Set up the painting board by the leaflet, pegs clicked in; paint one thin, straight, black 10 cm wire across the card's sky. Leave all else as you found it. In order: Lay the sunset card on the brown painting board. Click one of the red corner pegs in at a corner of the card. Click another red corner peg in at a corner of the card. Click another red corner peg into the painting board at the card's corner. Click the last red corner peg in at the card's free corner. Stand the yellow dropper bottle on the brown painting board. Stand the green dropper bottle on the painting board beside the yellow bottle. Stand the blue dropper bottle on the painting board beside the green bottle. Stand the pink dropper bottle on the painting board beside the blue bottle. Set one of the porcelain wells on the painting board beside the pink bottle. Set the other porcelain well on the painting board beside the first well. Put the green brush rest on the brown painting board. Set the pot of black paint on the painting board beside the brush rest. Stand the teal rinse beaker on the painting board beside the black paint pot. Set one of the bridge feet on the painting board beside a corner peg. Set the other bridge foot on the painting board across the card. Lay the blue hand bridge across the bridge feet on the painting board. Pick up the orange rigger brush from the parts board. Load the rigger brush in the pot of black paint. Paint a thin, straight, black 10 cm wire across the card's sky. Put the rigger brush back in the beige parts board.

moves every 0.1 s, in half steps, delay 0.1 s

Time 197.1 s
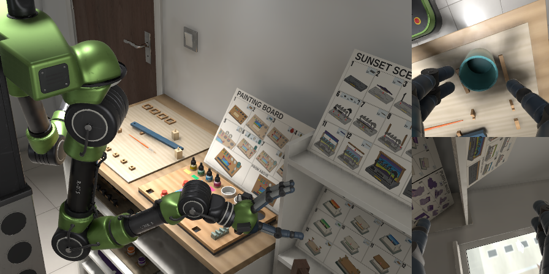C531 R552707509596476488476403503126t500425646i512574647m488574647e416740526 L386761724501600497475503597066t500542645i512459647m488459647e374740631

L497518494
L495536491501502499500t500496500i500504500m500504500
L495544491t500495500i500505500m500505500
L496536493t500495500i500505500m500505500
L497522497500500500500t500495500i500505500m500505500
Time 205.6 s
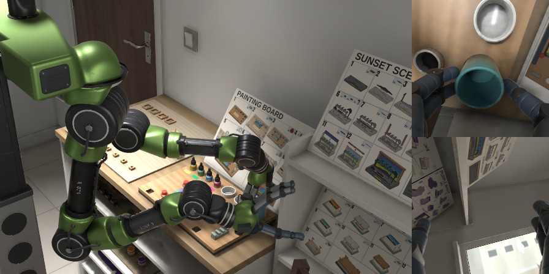C531 R552707509596476488476403503126t500425646i512574647m488574647e416740526 L542768596498600498571503570055t500536645i512464646m488465646e445703598

hold
hold
hold
L496484501
L496462501
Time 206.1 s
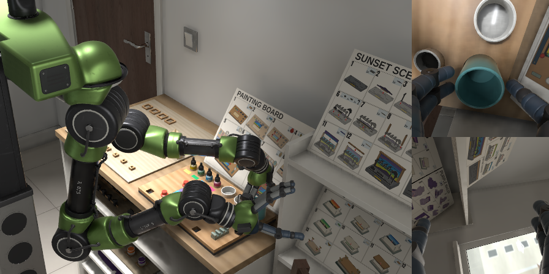C531 R552707509596476488476403503126t500425646i512574647m488574647e416740526 L542768596498600498571503570066t500542645i512459646m488460646e445703598

L493440507499498501500t500491500i500508500m500508500
L487430515499494501500t500488500i500512500m500512500
L470434539499486501500t500488500i500512500m500512500
L448448568499476501500t500499500i500501500m500501500
L428466595499466501500t500496499i500503499m500503499
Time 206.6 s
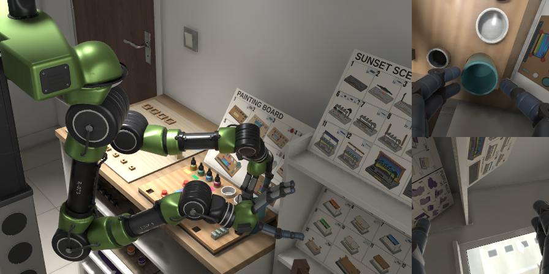C531 R552707508596476488476403503126t500425646i512574647m488574647e416740526 L540757599498600497568503573044t500531645i512470647m488470647e442707600

L414482613500460503500t500497500i500503500m500504500
L408490622500456503500i500505500
L407496623500456503500t500496501i500504501m500504501
L407498623499454501500t500497500i500502500m500502500
L406500624497452503500t500492498i500506498m500506498
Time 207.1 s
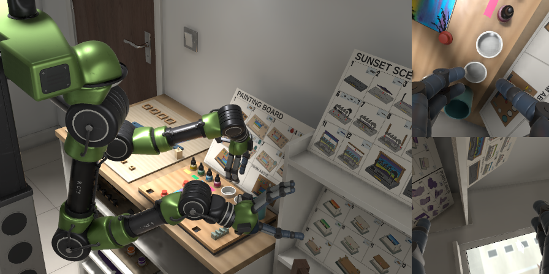C531 R552707509596476488476403503126t500425646i512574647m488574647e416740526 L524754621499600496546504589036t500527645i512473647m488474647e432719610

L407500626497452503500t500499500i500501500m500501500
L407500626499450501500
L407500626499450501500t500503501
L407498626499448501500
L406498624499448501500
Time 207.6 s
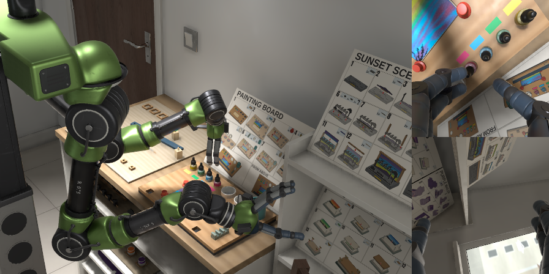C531 R552707509596476488476403503126t500425646i512574647m488574647e416740526 L506754646500600493514507599033t500525645i512475647m488475647e422726619

L407498623499448501500
L408504622499448501500
L410508620499448501500
L413520618499448501500
L417534611499450501500
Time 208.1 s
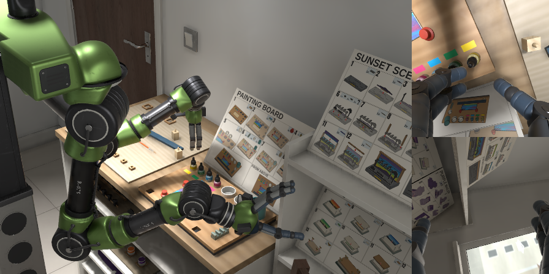C531 R552707509596476488476403503126t500425646i512574647m488574647e416740526 L489755670502600492478508597034t500526645i512475647m488475647e415729629

L431548590499458501500
L453554561500468500500
L472548532
L487530512500490500500
hold
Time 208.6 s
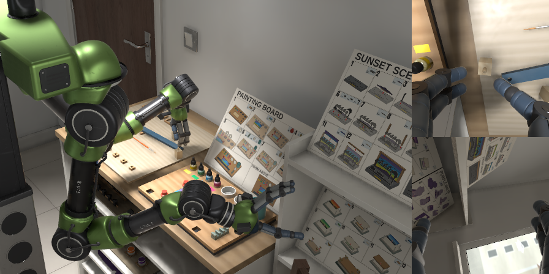C531 R552707509596476488476403503126t500425646i512574647m488574647e416740526 L478764685504600492456509589034t500526645i512475647m488475647e411730633

hold
hold
hold
hold
L497522497
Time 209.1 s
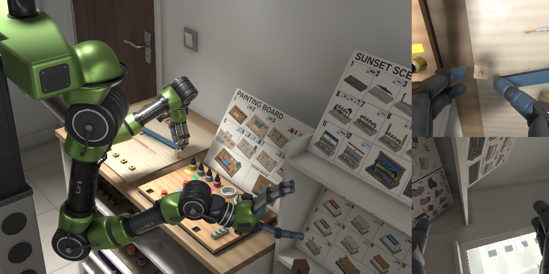C531 R552707509596476488476403503126t500425646i512574647m488574647e416740526 L478765685504600492454509589034t500526645i512475647m488475647e411730633

L496542496503502500500t500497500i500504500m500505500
L496552496t500496500i500505500
L497544497t500496500i500505500m500505500
L499528499t500496500i500505500m500505500
Lt500496500i500505500m500505500
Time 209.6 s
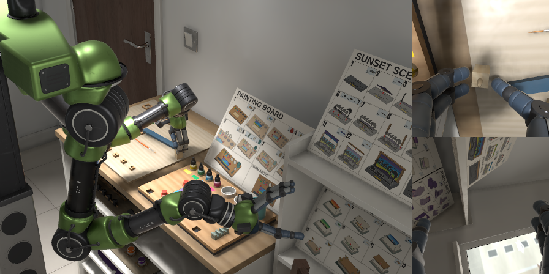C531 R552707509596476488476403503126t500425646i512574647m488574647e416740526 L477772685504600493455508589025t500522645i512479647m488480647e409731631

Lt500496500i500505500m500505500
Lt500496500i500505500m500506500
L497498500t500499499i500502499m500502499
Lt500495498i500505498m500505498
Lt500490496i500507497m500507497
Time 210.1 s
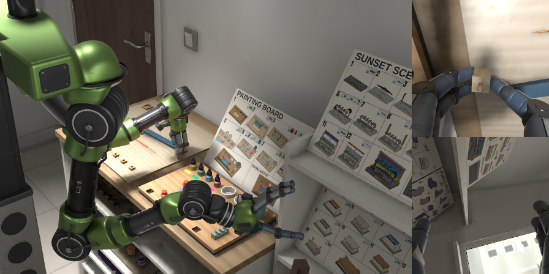C531 R552707509596476488476403503126t500425646i512574647m488574647e416740526 L478773685504600493455508589019t500520645i512483647m488484647e409731631

Lt500489496i500507497m500508497
Li500508497
Lm500508497
hold
hold
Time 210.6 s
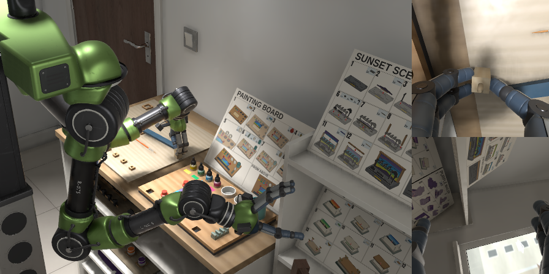C531 R552707509596476488476403503126t500425646i512574647m488574647e416740526 L477773685504600493455508589017t500518645i512484646m488484647e409731631

hold
L497498500
hold
hold
L496478496500506500500
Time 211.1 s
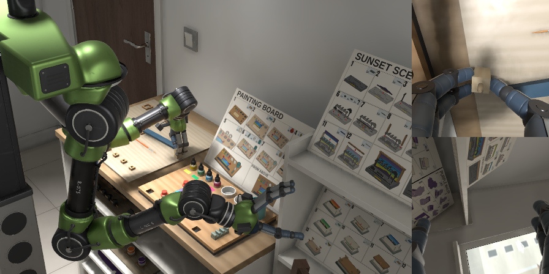C531 R552707509596476488476403503126t500425646i512574647m488574647e416740526 L477773685504600493455508589017t500518645i512484646m488484647e409731631

L492458486500514500500
L484446460500530500500
L472448433500546500500
L465462410500558500500
L459476395500564500500
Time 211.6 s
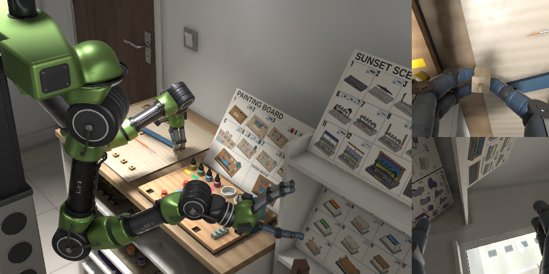C531 R552707509596476488476403503126t500425646i512574647m488574647e416740526 L475766679503600492471508595017t500518645i512484646m488484647e404735627

L458488391500568500500
L457494393500568500500
L458498394499568501500
L459498395499568501500
L461500397497568500500
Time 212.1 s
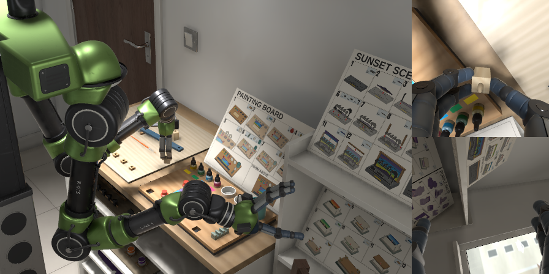C531 R552707509596476488476403503126t500425646i512574647m488574647e416740526 L467764657499600492516508598017t500518645i512484646m488484647e389741616

L459500398499568499500
L461500400499568499500
L462500404500568500500
L465506410499564501500
L469512420499560501500
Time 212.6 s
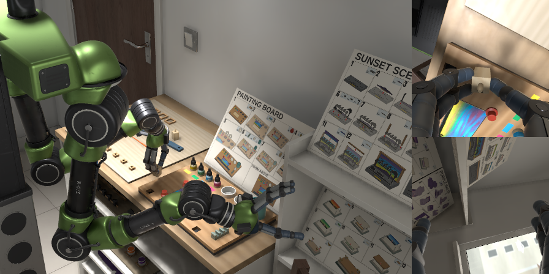C531 R552707509596476488476403503126t500425646i512574647m488574647e416740526 L459764638495600494559508580017t500518645i512484646m488484647e374743610

L475520438497546500500
L484526460499532499500
L489522480
hold
hold
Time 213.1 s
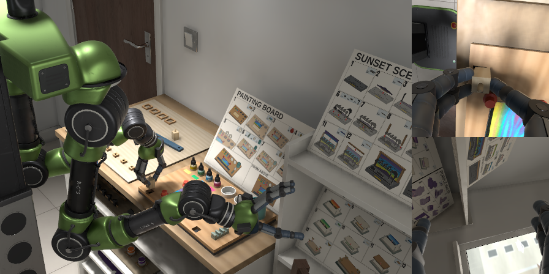C531 R552707509596476488476403503126t500425646i512574647m488574647e416740526 L456768628494600495578508562017t500518645i512484646m488484647e366743609

hold
hold
L499500496500504500500
L497502491501506499500
L497504491
L497504494
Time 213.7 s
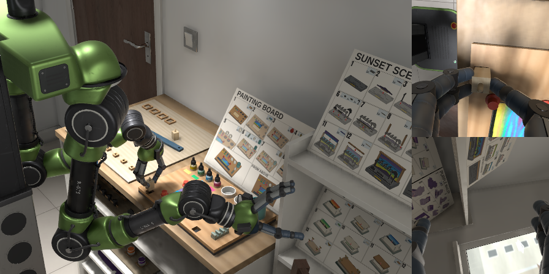C531 R552707509596476488476403503126t500425646i512574647m488574647e416740526 L455768627494600495579508560017t500518645i512484646m488484647e365743609

L497506497
L497506497
L499508499
L499508499
L499508499
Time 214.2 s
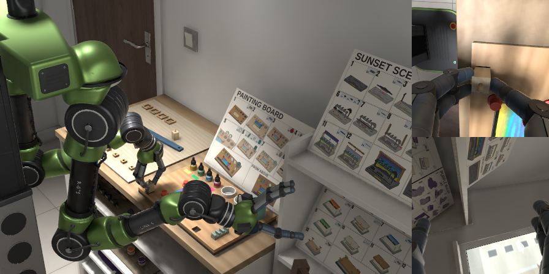C531 R552707509596476488476403503126t500425646i512574647m488574647e416740526 L455770626494600495580507560017t500518645i512484646m488484647e364743608

L497508500
L497510500
L497512500
L499514499
L499514499
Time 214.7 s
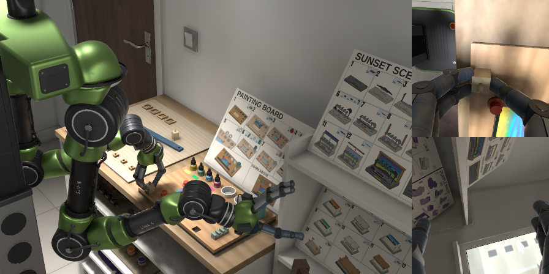C531 R552707509596476488476403503126t500425646i512574647m488574647e416740526 L455772626494600495580507560017t500518645i512484646m488484647e363743608

hold
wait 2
Lt500493498i500506499m500507498
Lt500498499i500502499m500502499
Lt500501500i500499500m500499500
Lt500502500i500498500m500498500
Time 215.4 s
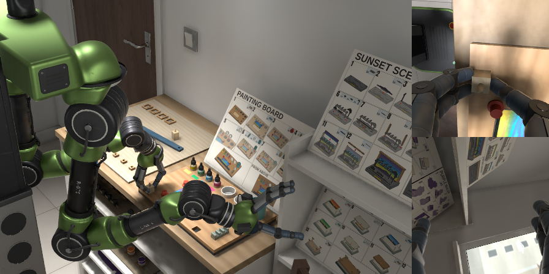C531 R552707509596476488476403503126t500425646i512574647m488574647e416740526 L455773626494600495580507560019t500519645i512483646m488484646e363743608

Lt500503500i500497500m500497500
Lt500504500i500496500m500496500
Lt500506500i500494500m500493500
Lt500504501
hold
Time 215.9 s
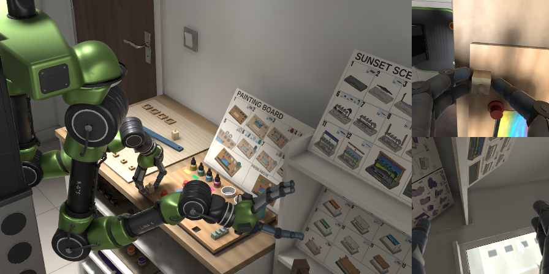C531 R552707509596476488476403503126t500425646i512574647m488574647e416740526 L455774626494600495580507560031t500525645i512477646m488477647e363743608

Li500498500m500498500
L499496501
L499478501
L500456503500498500500
L501444516500490500500
L505446534500478500500
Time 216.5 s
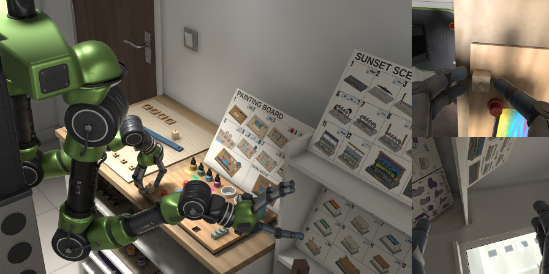C531 R552707509596476488476403503126t500425646i512574647m488574647e416740526 L455770627494600495579507560034t500526646i512475646m488475647e365743609

L508458558500466500500
L515470577500458500500
L517482591500452500500
L518490598500450500500
L519496602500450500500
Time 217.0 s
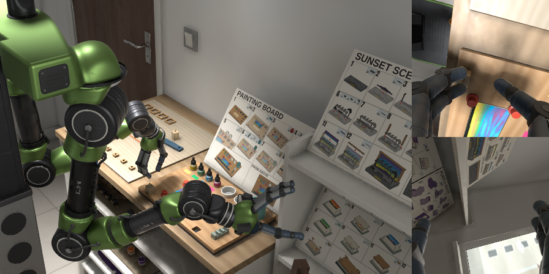C531 R552707509596476488476403503126t500425646i512574647m488574647e416740526 L458763639496600494562508578034t500526646i512475646m488475647e375743611

L519496605501450501500
L519498608501450501500
L519498611501448501500
L519498614500448500500
L519498617500450500500
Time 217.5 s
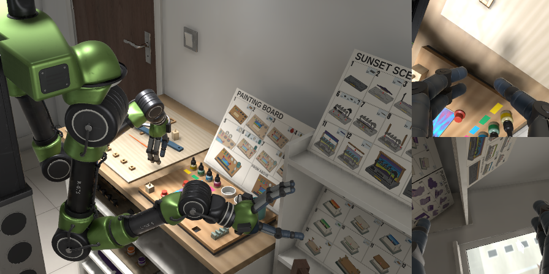C531 R552707509596476488476403503126t500425646i512574647m488574647e416740526 L462763661497600492532509594034t500526646i512475646m488475647e388741618

L522498620501450499500
L522498622503450500500
L523498627503450500500
L523498629500450500500
L524498634500448500500
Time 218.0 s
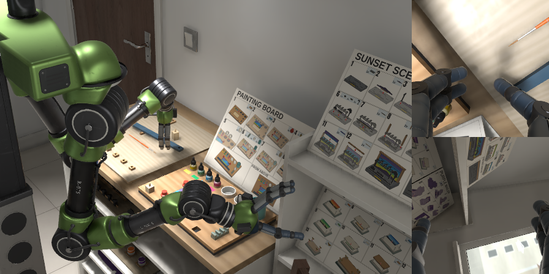C531 R552707509596476488476403503126t500425646i512574647m488574647e416740526 L467763685500600491498509600034t500526646i512475646m488475647e401735630

L524498634500448500500
L524500634501450499500
L523502627501454499500
L518508604501462499500
L513512578503472500500
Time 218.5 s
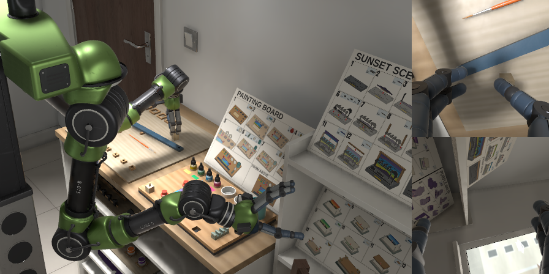C531 R552707509596476488476403503126t500425646i512574647m488574647e416740526 L473763711503600491464510593034t500526646i512475646m488475647e413723647

L506510544
L502506520503492500500
hold
hold
hold
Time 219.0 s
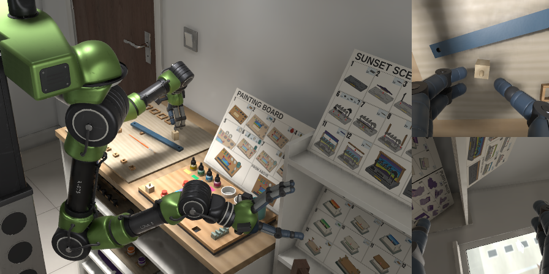C531 R552707509596476488476403503126t500425646i512574647m488574647e416740526 L474765719504600492455509589034t500526646i512475646m488475647e416719651

hold
L496522498
L494542497t500496500i500504500m500504500
L493550496t500495500i500505500m500505500
L496542496499500499500t500495500m500505500
L497526497t500495500i500505500m500505500
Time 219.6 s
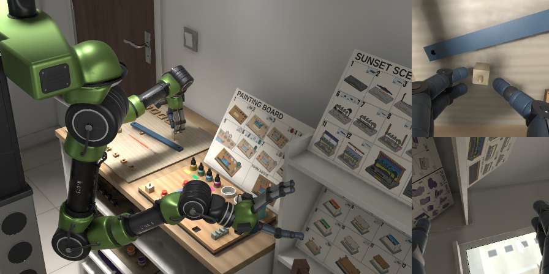C531 R552707509596476488476403503126t500425646i512574647m488574647e416740526 L474771719504600492455509589027t500522646i512478646m488479647e415720650

Lt500495500i500505500m500505500
Lt500495500i500505500m500505500
Lt500499500i500502500m500502500
Lt500496498i500503499m500503499
Lt500492497i500506498m500506498
Lt500489496i500508497m500508497
Lm500508497
